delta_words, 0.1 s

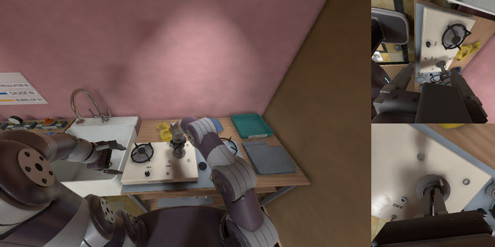R -46 713 479, 0 100 1, 76 -1 65, 11. L -286 493 280, 30 90 31, -8 -30 95, 94. Base. Camera 824, 0 69 72, 100 0 0

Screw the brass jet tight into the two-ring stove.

R right 1 down 1 ccw 1 open 15 L right 0 tipaway 0
